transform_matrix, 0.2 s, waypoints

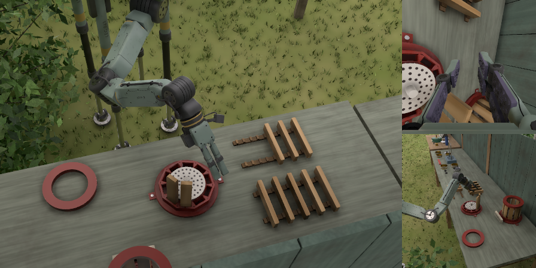R 893 -202 964, 71 5 -71, 71 -13 70, 30. Base. Camera 1361 -658 2058, -44 37 -82, 59 81 5
matrix: 0.056 0.706 0.706 0.893 0.991 -0.125 0.047 -0.202 0.122 0.697 -0.707 0.964; gripper: 0.030
base: 0.000 0.000 0.000

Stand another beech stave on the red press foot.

matrix: -0.197 0.720 0.665 0.912 0.960 0.280 -0.018 -0.164 -0.199 0.635 -0.747 0.940
